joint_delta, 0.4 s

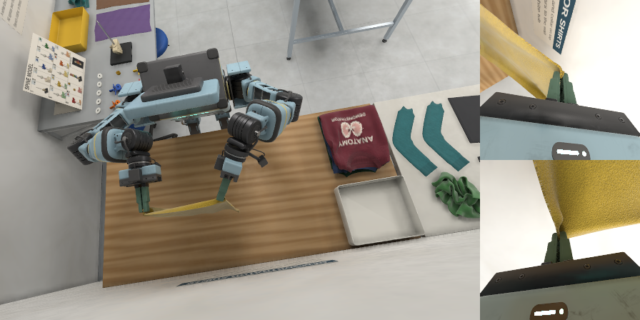R joints 148 27 -75 95 45 -84 64, 615 -115 566, 98 0 -17, 0 100 -1, 3. L joints 151 29 -72 71 94 -73 -55, 620 118 574, 71 -49 -51, 58 -1 82, 4. Torso joints 392. Base. Camera 766 212 1270, -33 -3 -94, 16 98 -9

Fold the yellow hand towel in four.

R449483462432443586502498 L449464480414491555431497 B500500500
